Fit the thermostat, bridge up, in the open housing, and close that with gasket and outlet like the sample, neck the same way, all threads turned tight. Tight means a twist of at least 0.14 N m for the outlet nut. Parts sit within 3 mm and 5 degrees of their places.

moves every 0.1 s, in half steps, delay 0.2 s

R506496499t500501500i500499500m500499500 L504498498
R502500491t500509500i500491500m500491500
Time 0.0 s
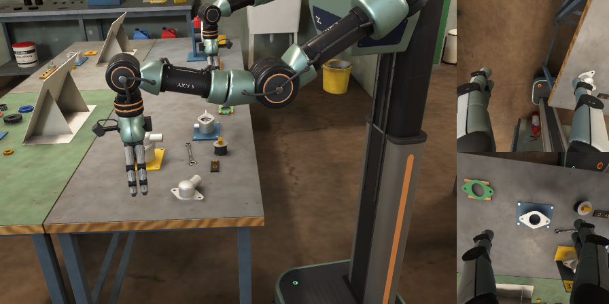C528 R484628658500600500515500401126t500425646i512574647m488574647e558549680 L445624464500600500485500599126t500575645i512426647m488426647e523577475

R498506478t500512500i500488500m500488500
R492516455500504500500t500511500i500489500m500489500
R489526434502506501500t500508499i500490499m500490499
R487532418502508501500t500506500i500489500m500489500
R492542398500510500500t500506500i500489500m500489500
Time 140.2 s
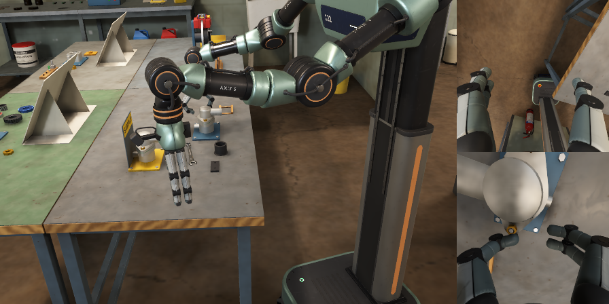C528 R467670668500600500406500467039t500472629i512528630m488528630e544589657 L467624454500600500472500596126t500575645i512426647m488426647e543577475

R515498478499500502500t500499501
R506498477t500500501
R500498477
R498498478t500502500
R504496483t500503500
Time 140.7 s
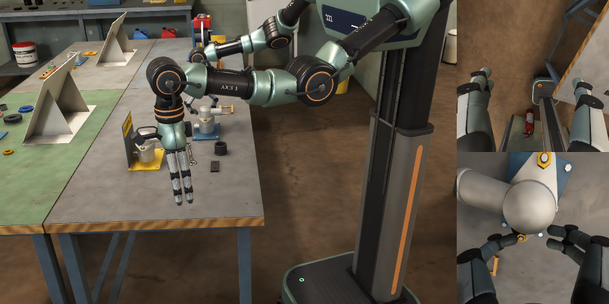C528 R470670664500600500406500466042t500468630i512528630m488528630e547590658 L468623453500600500472500596126t500575645i512426647m488426647e543577475

R511494493t500504500
R513492518
R506492541t500501500
R484496539
R465500521t500499499
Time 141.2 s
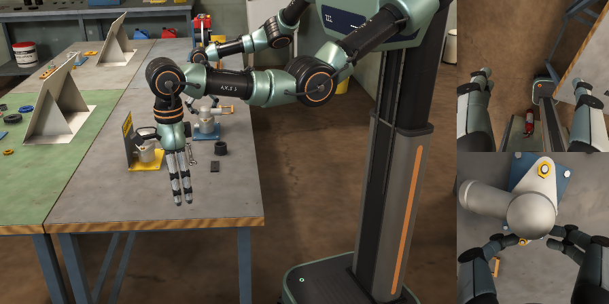C528 R471669667500600500406500466039t500472630i512528630m488528630e548588660 L467623453500600500472500596126t500575645i512426647m488426647e543577475

R470502496
R491502485t500499500
R510500488
R521498493
R523498490
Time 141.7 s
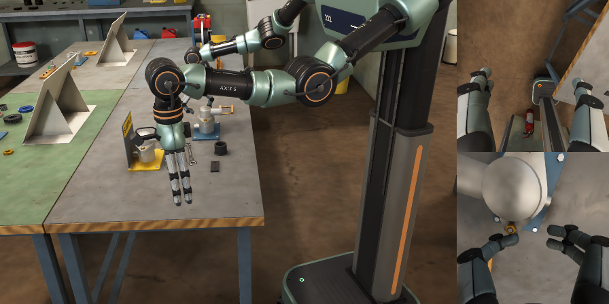C528 R466670668500600500406500466039t500471629i512528630m488528630e543589657 L467624453500600500472500596126t500575645i512426647m488426647e543577475

R523500485
R515500478
R508498473
R502498476
R498498478
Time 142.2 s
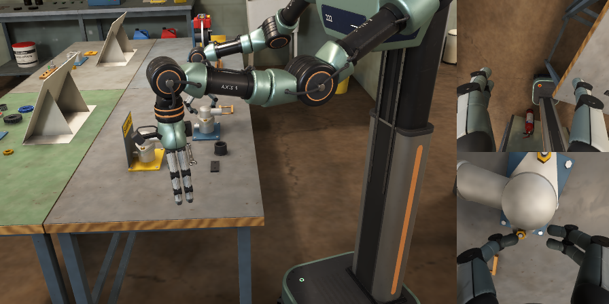C528 R470670665500600500406500466042t500469630i512528630m488528630e547589658 L468623453500600500472500596126t500575645i512426647m488426647e543577475

R504496483t500503500
R512494492
R513492518t500504499
R505492542t500501499
R483496540
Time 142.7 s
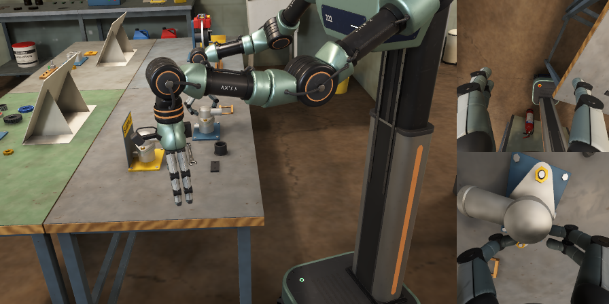C528 R471669663500600500406500466040t500471630i512528630m488528630e549589659 L467624453500600500472500596126t500575645i512426647m488426647e543577475

R467500519t500499500
R473502496
R491502485
R509500489
R519498495
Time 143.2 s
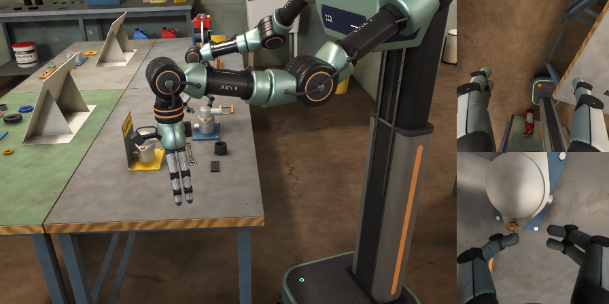C528 R466670668500600500406500466040t500471629i512528630m488528630e543589656 L467624453500600500472500596126t500575645i512426647m488426647e543577475

R523498490
R523500485
R516500477
R508500473
R502498476
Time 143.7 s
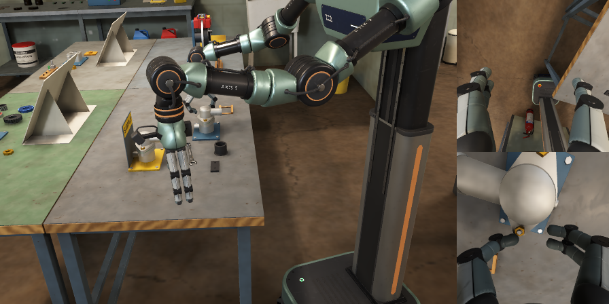C528 R470670666500600500406500466041t500470629i512528630m488528630e547589659 L467623454500600500472500596126t500575645i512426647m488426647e543577475

R498498478
R504496483t500503500
R512494489t500504500
R518492507t500504499
R517492521t500501500
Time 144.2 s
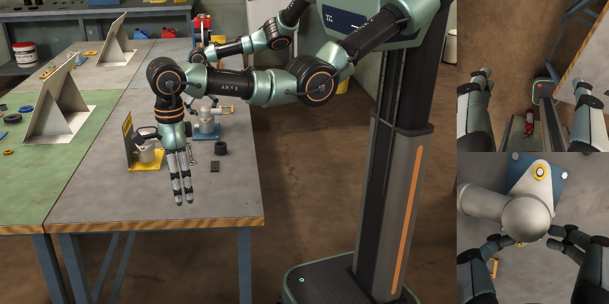C528 R471670662500600500406500466041t500470630i512528630m488528630e548590658 L467624453500600500472500596126t500575645i512426647m488426647e543577475

R512492523
R508496512
hold
hold
hold
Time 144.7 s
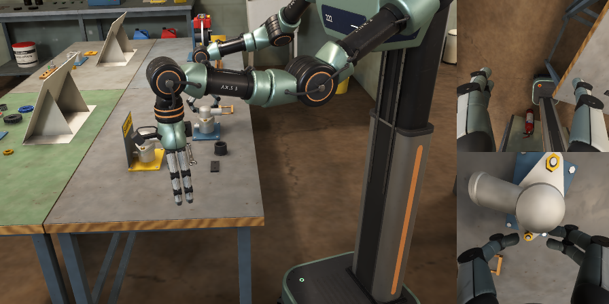C528 R473669666500600500406500466039t500471630i512528630m488528630e550588661 L468623453500600500472500596126t500575645i512426647m488426647e543577475

hold
R503482500t500504500i500496500m500496500
R503464500t500505500i500495500m500495500
R502442494i500495500
R499430482i500495500m500495500
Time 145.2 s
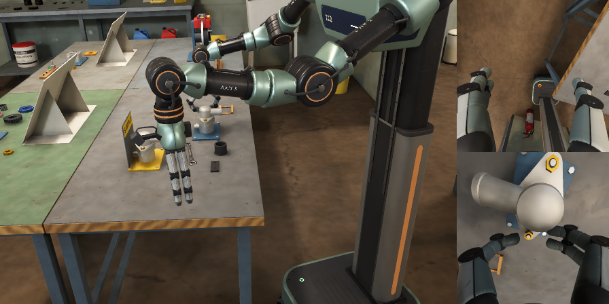C528 R473665666500600500406500466032t500475630i512525630m488524630e551586663 L467623453500600500472500596126t500575645i512426647m488426647e543577475

R493440445500504500500t500502499i500496500
R484462405500508500500
R480482378500510500500t500499499i500499500
R477494369500510500500t500504498i500496498m500496498
R477506372500510500500t500501500i500499500m500499500
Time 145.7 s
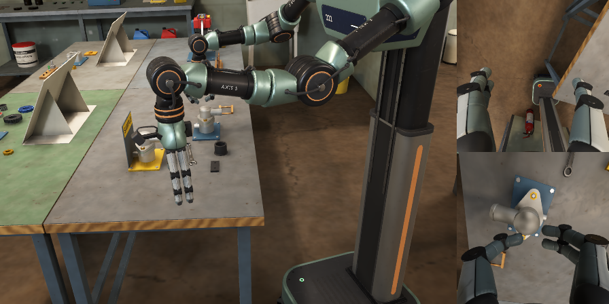C528 R470654649499600500404499471026t500477629i512520630m488520630e549589660 L467623453500600500472500596126t500575645i512426647m488426647e543577475

R479514370500508500500t500505499i500496499m500496499
R479526373500508500500t500500501i500501501m500502501
R481536377500510500500
R484548395500510500500
R488558413500508500500
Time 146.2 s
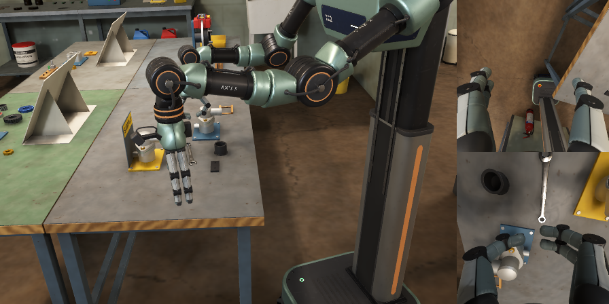C528 R463660617500600500402500479022t500480629i512519630m488519630e542603632 L467624453500600500472500596126t500575645i512426647m488426647e543577475

R492550450
R498536478i500501500
R501520496
R503508500
hold
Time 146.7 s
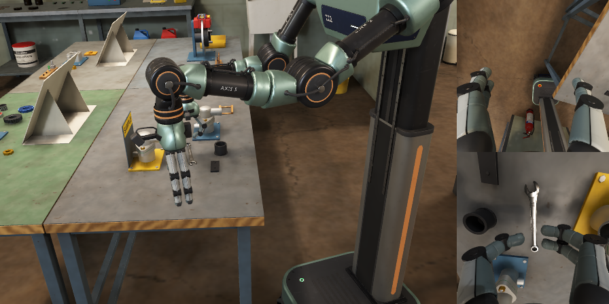C528 R461671604500600500402500482024t500479629i512520630m488520630e539604619 L467624453500600500472500596126t500575645i512426647m488426647e543577475

hold
R503498500
hold
hold
hold
hold
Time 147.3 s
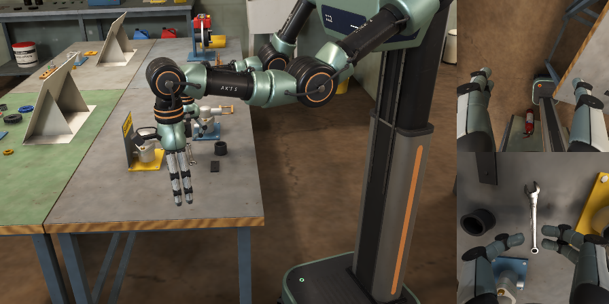C528 R461671604500600500402500482024t500479629i512520630m488520630e539605619 L467624453500600500472500596126t500575645i512426647m488426647e543577475

hold
R502498501
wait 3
R500510500
R500524500
R501546498
R501562498
R498562499
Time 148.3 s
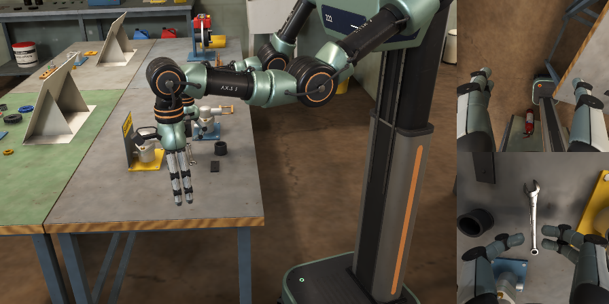C528 R461675605500600500402500482024t500479629i512520630m488520630e538604617 L467624453500600500472500596126t500575645i512426647m488426647e543577475

R500552500
R501534498
R503518500
R503504500
Rt500500501
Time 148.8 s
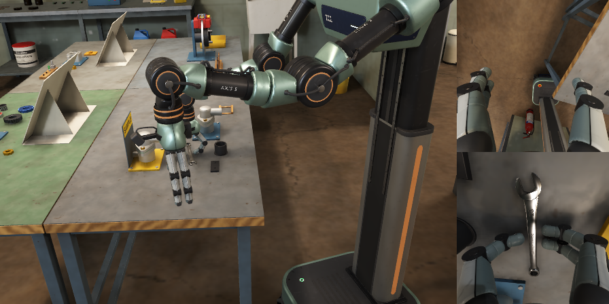C528 R460688604500600500402500482023t500479629i512519630m488520630e535602614 L467624453500600500472500596126t500575645i512426647m488426647e543577475

Ri500501501
R503504500m500501501
hold
Ri500501502m500501502
Rt500504501i500497501m500497501
Ri500496501m500496501
Rt500504501i500496501m500495501
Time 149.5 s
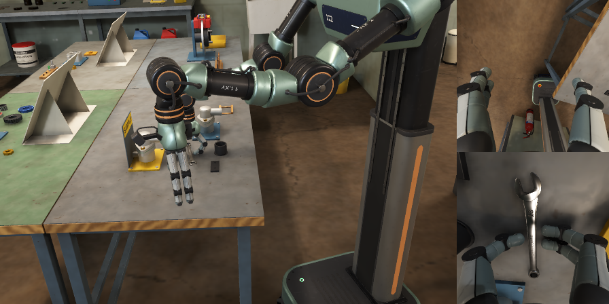C528 R460688604500600500402500482023t500479629i512519630m488519630e535602614 L468623453500600500472500596126t500575645i512426647m488426647e543577475

Rt500503500i500495500m500495500
Rt500503500i500495500m500495500
Ri500495500m500495500
Rt500503501i500496501m500496501
Rt500498501i500501501m500499501
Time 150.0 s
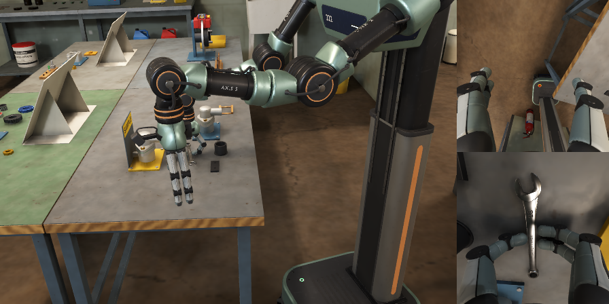C528 R460688604499600500402499482011t500484629i512513630m488513630e535602614 L468624453500600500472500596126t500575645i512426647m488426647e543577475

Rt500502499i500499499m500499499
hold
Rt500503499i500497499m500498499
R506496502
R506488502
R504478501
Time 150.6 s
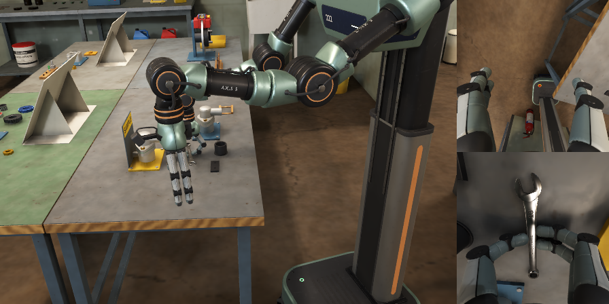C528 R460688604499600500402499482009t500485628i512512630m488511630e535603614 L467624453500600500472500596126t500575645i512426647m488426647e543577475

R504474498500498500500
R508476486500480500500t500503498m500497499
R513484472498460499500t500504498i500497499
R517490460496444499500m500496499
R519496454496434499500t500505497i500496498
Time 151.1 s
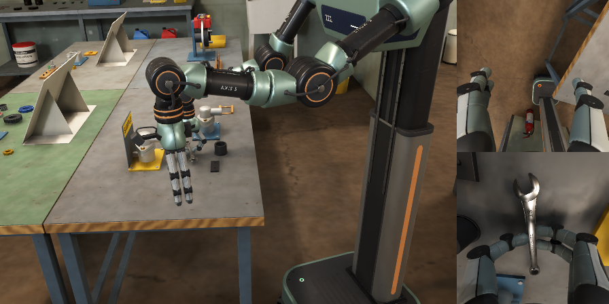C528 R461684603500600500404500474008t500486629i512511630m488511630e537604614 L467623453500600500472500596126t500575645i512426647m488426647e543577475

R522498451497432497500t500506497i500495498m500495498
R520498449497432497500m500494497
R518498455498436499500t500507497i500494498
R515502466498446499500
R510510478500468497500t500509495i500493496m500493496
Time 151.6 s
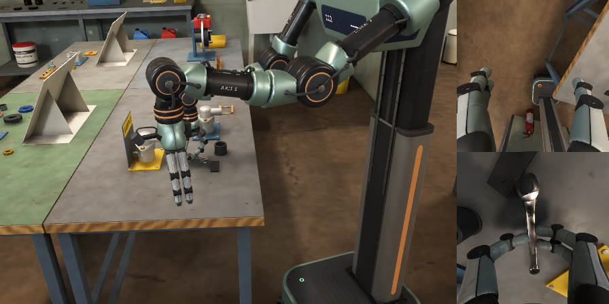C528 R465684591503600497433500425008t500486629i512511630m488510631e540605608 L467624453500600500472500596126t500575645i512426647m488426647e543577475

R505514491
R504512498500498500500t500510494i500492496m500492496
hold
hold
Rt500509495i500493497m500493497
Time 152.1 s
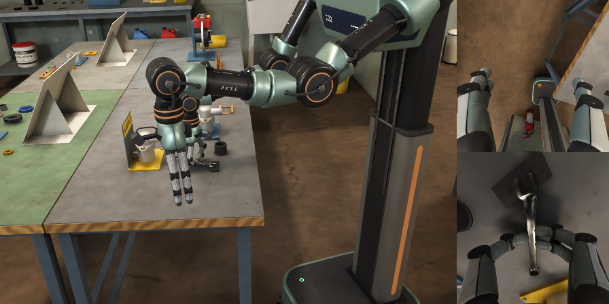C528 R467686587504600498450500414008t500486630i512511631m488510631e539605605 L467623453500600500472500596126t500575645i512426647m488426647e543577475

Rt500503498i500498499m500498499
Rt500499500i500501500m500501500
Rt500498500i500502500m500502500
Rt500496500i500504500m500504500
Rt500495500i500505500m500505500
Ri500506500m500506500
hold
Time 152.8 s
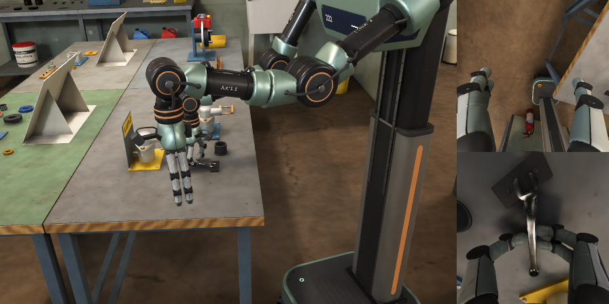C528 R467687587504600498450500414013t500483630i512513631m488513631e539605605 L467624453500600500472500596126t500575645i512426647m488426647e543577475

hold
hold
Rt500501500
R508498496500498500500t500501500
R515500494500496500500
R514502496500496500500
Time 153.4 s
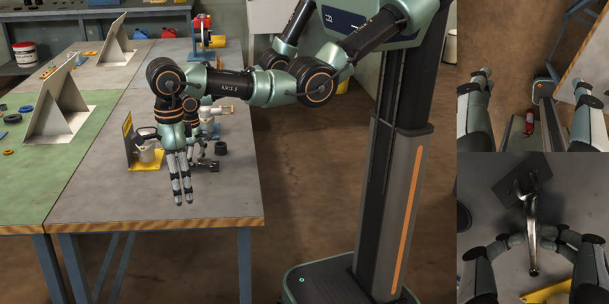C528 R467687587504600498450500414020t500480629i512518631m488518631e540605605 L467624453500600500472500596126t500575645i512426647m488426647e543577475

R507504501
R503504500
R503504500
R503502500
hold
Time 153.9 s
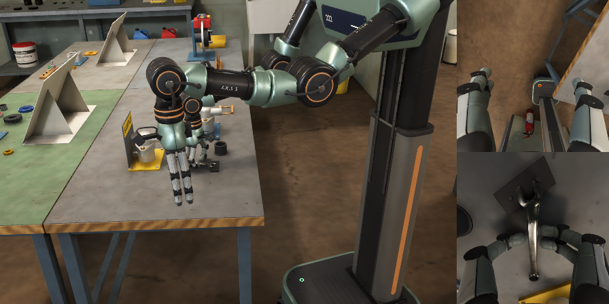C528 R469688586504600498451500413020t500481629i512518631m488518631e541606605 L467624453500600500472500596126t500575645i512426647m488426647e543577475

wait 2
Rt500504500i500496500m500496501
Rt500505500i500495500
Ri500495500m500495500
Rt500504500i500495500m500495500
Rt500498500i500500499m500495500
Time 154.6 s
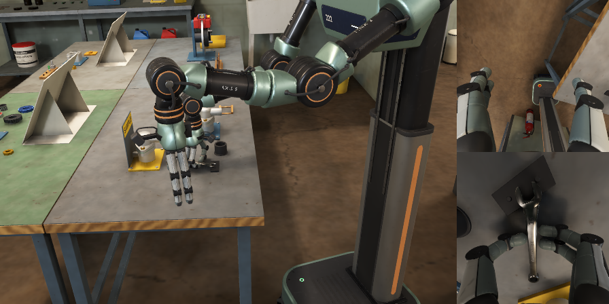C528 R469688586504600498451500413013t500484630i512515631m488515630e541606605 L467624453500600500472500596126t500575645i512426647m488426647e543577475

Rt500501498i500498498m500499499
Rt500507495i500494496m500495497
R502500501t500513492i500490495m500492495
R502498501i500490495m500491495
R502488501t500512493i500489495m500490495
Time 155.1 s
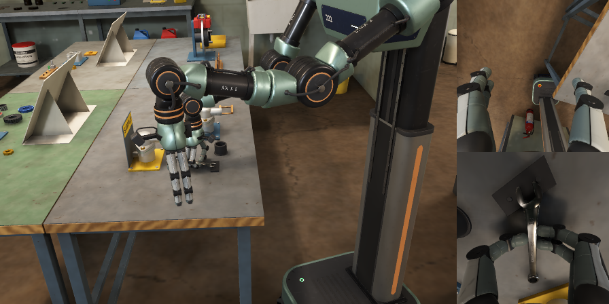C528 R469688586504600498451500413009t500486628i512513630m488512629e541606605 L467624453500600500472500596126t500575645i512426647m488426647e543577475

R502476501
R500456500
R500438500499498502500
R502420504499488502500
R502408510502476501500
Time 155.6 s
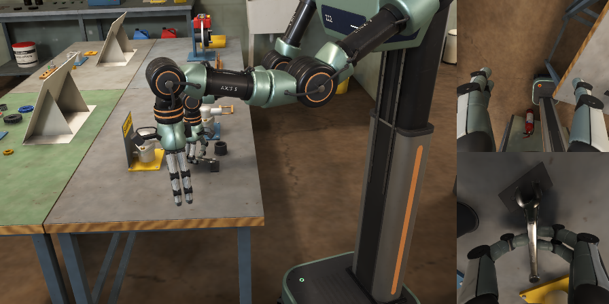C528 R469679586504600498452500412008t500487628i512512630m488511629e543607606 L467624453500600500472500596126t500575645i512426647m488426647e543577475

R498396532502456501500
R493392556502438501500
R491408588502430501500
R489432609500428503500
R487460628499426502500
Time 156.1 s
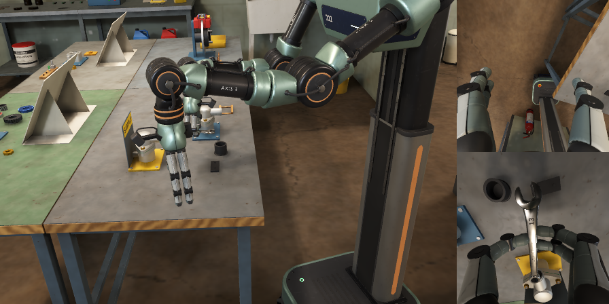C528 R467654599502600500497500400008t500487628i512512630m488511629e543607616 L467624453500600500472500596126t500575645i512426647m488426647e543577475

R486484632499428502500
R488508624499434502500
R488520611500440503500
R493526576500462503500
R497522539502484501500
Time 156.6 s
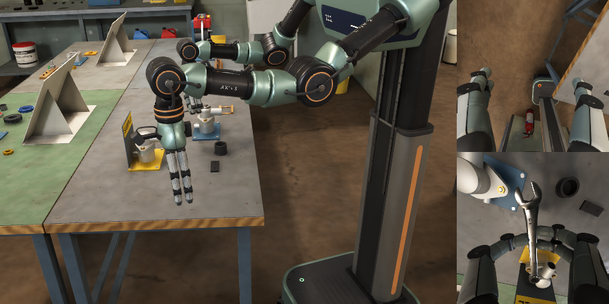C528 R464654628501600500549500413008t500487628i512512630m488511629e542598642 L467623453500600500472500596126t500575645i512426647m488426647e543577475

R502514514
R502506504
hold
hold
R503496500499500502500
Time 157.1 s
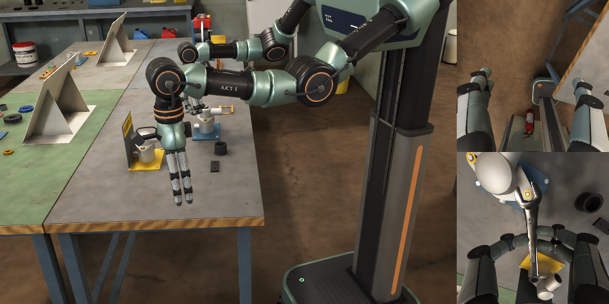C528 R463657634500600501555500417008t500487628i512512630m488511629e542597644 L467624453500600500472500596126t500575645i512426647m488426647e543577475

hold
hold
R501498498
hold
hold
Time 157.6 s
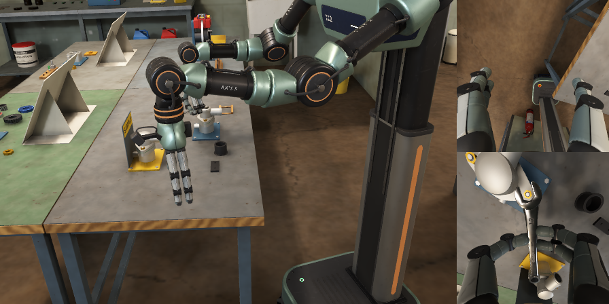C528 R463657634500600500555500417008t500487628i512512630m488511629e543597645 L467624453500600500472500596126t500575645i512426647m488426647e543577475

R495512493498500499500
R487528487497498495500
R484544482495498493500
R487548484
R493544489498500499500
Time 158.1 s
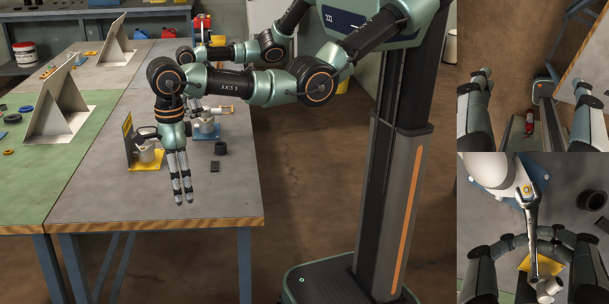C528 R461663632503600498556497417008t500487628i512512630m488511629e539598639 L467623453500600500472500596126t500575645i512426647m488426647e543577475

R500530497
R503516500
R504508501t500511494m500490494
hold
hold
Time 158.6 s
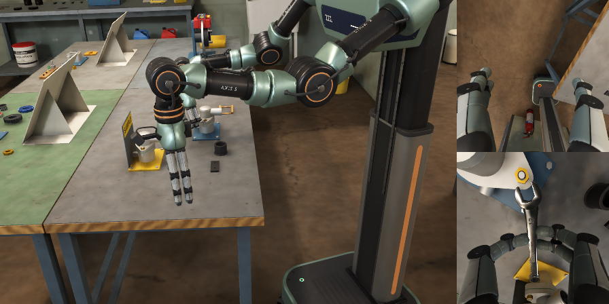C528 R460671631504600497556496417008t500486628i512512630m488511629e536598635 L467623453500600500472500596126t500575645i512426647m488426647e543577475

hold
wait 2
R506496502
R509496505500498500500
R512498510
R513498513
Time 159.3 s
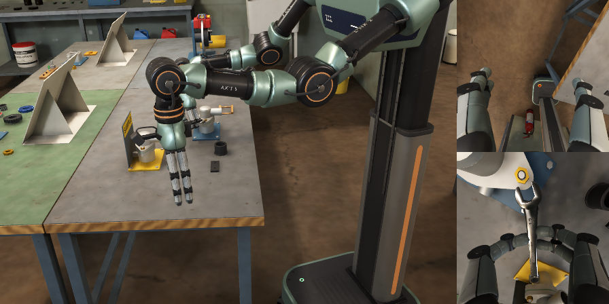C528 R460671631503600497556496417008t500486628i512512630m488511629e537598636 L467624453500600500472500596126t500575645i512426647m488426647e543577475

R511496512
R509496508
R507496503
R506496502
R503496503
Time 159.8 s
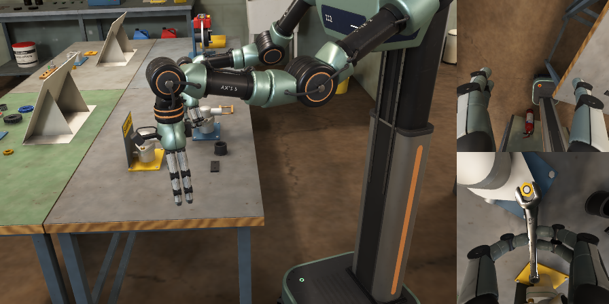C528 R462671633504600497557496418008t500486628i512512630m488511629e539598638 L467624453500600500472500596126t500575645i512426647m488426647e543577475

hold
hold
R503496500
hold
hold
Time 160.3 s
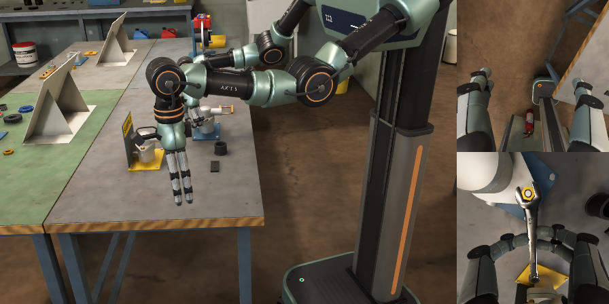C528 R462671634504600497557496418008t500486628i512512630m488511629e539598639 L467624453500600500472500596126t500575645i512426647m488426647e543577475

R501498506500512500500
R496498512499528502500
R492498522499546502500
R490496528502556501500
R493496531502558501500
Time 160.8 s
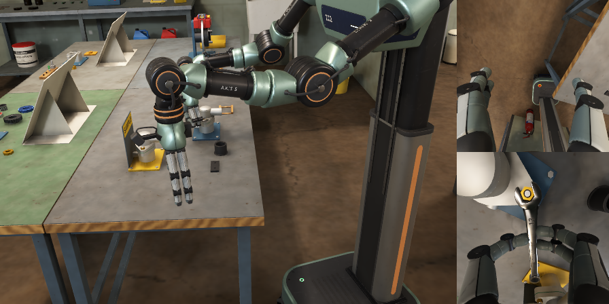C528 R461671636502600496541495409008t500487628i512512630m488511629e538597640 L467624453500600500472500596126t500575645i512426647m488426647e543577475

R496498530500556500500
R499498527500550500500
R501498524500542500500
R502496522500538500500
R505496522500536500500
